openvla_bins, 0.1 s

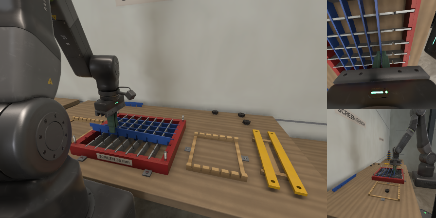R -187 74 583, -2 93 38, -30 35 -89, 4. Base. Camera 345, -2 -93 -36

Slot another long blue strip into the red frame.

128 132 129 128 128 128 0 128 128 128
